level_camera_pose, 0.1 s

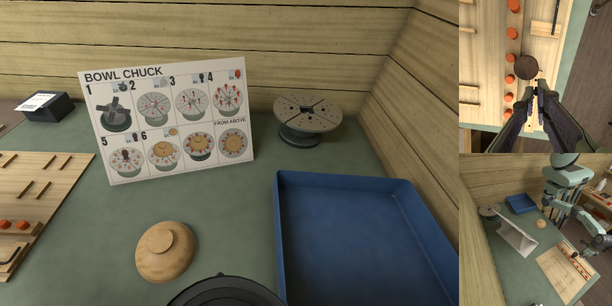R -644 386 171, 0 100 0, 9 0 -100, 6. Base. Head -2 45. Camera 1332, 0 71 71, 100 0 0
R339596293500600500509500400006 B500500500 E500500

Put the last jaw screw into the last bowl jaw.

R342585292500600500511500401000 E499500
